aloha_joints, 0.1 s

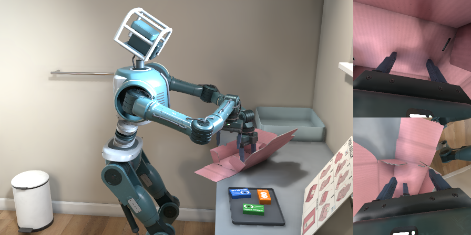R joints 73 23 -74 96 78 -100 -6, 444 -57 925, -4 2 -100, -97 24 4, 84. L joints 72 16 -88 68 74 -75 11, 548 56 816, 8 -7 -99, 67 74 0, 79. Torso joints 390. Base. Camera 389 -1756 1599, -10 95 -31, 99 11 0
[1.265, 0.279, -1.542, 1.192, 1.294, -1.309, 0.200, 0.72, 1.269, 0.403, -1.292, 1.679, 1.354, -1.743, -0.106, 0.77, 0.390, 0.000, 0.000, 0.000]

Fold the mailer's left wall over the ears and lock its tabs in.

[1.254, 0.273, -1.553, 1.182, 1.279, -1.293, 0.205, 0.72, 1.254, 0.424, -1.246, 1.630, 1.381, -1.755, 0.087, 0.99, 0.389, 0.000, 0.000, 0.000]
